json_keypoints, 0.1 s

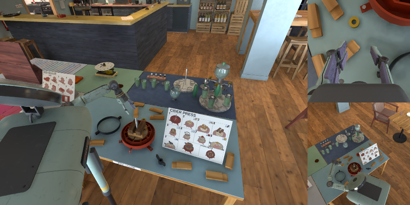R 635 -349 92, -22 -40 -89, -67 72 -15, 56. Base. Camera -394 -385 952, 78 -12 -62, -18 -98 -4
{"arm": {"points": [661.6, -301.0, 199.1, 660.2, -376.2, 98.2, 609.2, -321.3, 86.5]}, "base": [0.0, 0.0, 0.000]}

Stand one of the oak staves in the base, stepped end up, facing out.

{"arm": {"points": [662.1, -301.2, 198.3, 660.6, -376.4, 97.4, 609.6, -321.4, 85.7]}, "base": [33.5, 21.5, -0.113]}
